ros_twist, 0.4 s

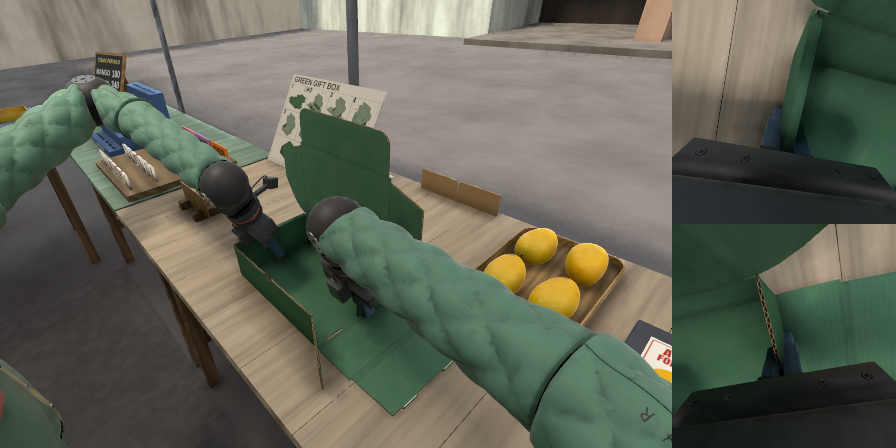R 642 -125 17, 26 0 -97, 0 -100 0, 3. L 620 136 20, 39 -1 -92, -1 -100 0, 9. Base. Camera 298 -484 513, 53 66 -53, 76 -65 -5

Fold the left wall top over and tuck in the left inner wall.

right_twist: {linear: {x: 0.003, y: 0.005, z: 0.037}, angular: {x: 0.00, y: 0.00, z: 0.00}}
right_gripper: {position: 0.030}
left_twist: {linear: {x: 0.004, y: -0.002, z: 0.005}, angular: {x: 0.00, y: 0.00, z: 0.00}}
left_gripper: {position: 0.000}
cmd_vel: {linear: {x: 0.000, y: 0.000}, angular: {z: 0.000}}
